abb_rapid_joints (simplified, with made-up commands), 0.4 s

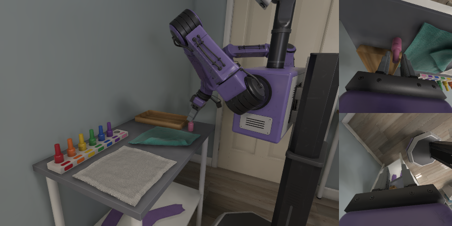R joints 170 62 30 128 -25 -105 0, 371 -270 193, 1 0 -100, -98 18 -1, 34. L joints 140 16 53 132 -68 -69 139, 388 64 73, 41 11 -91, -26 97 0, 30. Torso joints 629. Base. Camera -145 863 390, 62 -73 -29, -76 -65 2
T_ROB_R: MoveAbsJ [170.0,62.1,29.8,127.8,-25.0,-104.5,-0.3], v10, fine, tool0;
T_ROB_R: g_MoveTo 33.8;
T_ROB_L: MoveAbsJ [139.8,15.8,53.0,132.1,-68.2,-68.6,139.0], v10, fine, tool0;
T_ROB_L: g_MoveTo 30.3;
Set_torso [628.6];
Set_base [0.0,0.0,0.0];

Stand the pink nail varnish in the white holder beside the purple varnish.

T_ROB_L: MoveAbsJ [139.8,15.8,52.9,132.0,-68.3,-68.5,138.9], v10, fine, tool0;
T_ROB_L: g_MoveTo 0.3;
Set_base [0.1,0.0,0.0];
